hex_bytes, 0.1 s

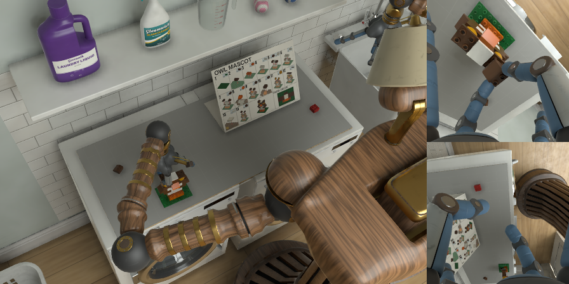R 680 1235 1251, 0 100 0, -37 0 -93, 44, tips 0 -32 179, 143 0 160, 0 32 179, -145 0 158. L -116 1502 844, 1 100 -2, 46 -2 -89, 25, tips 0 22 178, 124 0 174, 0 -22 178, -127 0 172. Base. Camera 1674, 4 83 56, 100 -5 0

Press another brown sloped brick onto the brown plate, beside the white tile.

800800800800800800C648008008008008008008008008008008008008047FC7FF800800800F2B800800800800800800800800800800800800800800800
